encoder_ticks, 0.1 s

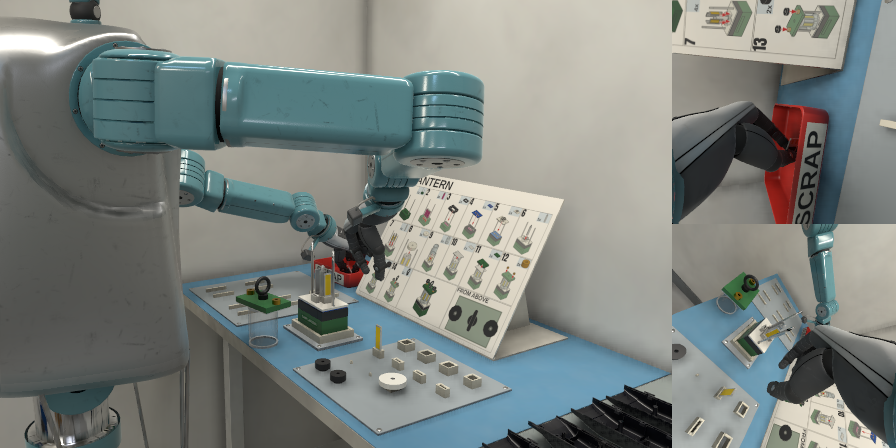R joints 93 33 -105 101 86 -35 -26, 485 -39 146, 26 -1 -97, 2 100 0, 14, tips 15 27 124, 15 68 126, 6 43 74. L joints 56 24 -52 40 23 -27 -5, 698 351 16, 30 45 -84, -90 43 -9, 0, tips 15 -38 124, 16 -54 126, 7 -45 63. Torso joints 342. Base. Camera -137 -911 455, 52 83 -21, 85 -53 1
3105,2422,855,3193,3023,1651,1754,14,15,27,124,15,68,126,6,43,74,2688,2317,1461,2506,2307,1736,1988,0,15,-38,124,16,-54,126,7,-45,63,342,0,0,2048

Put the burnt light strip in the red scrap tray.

3105,2422,855,3193,3023,1651,1754,14,15,26,124,15,68,126,6,43,75,2688,2317,1461,2506,2307,1736,1988,0,15,-37,124,16,-56,126,7,-45,63,342,0,0,2048
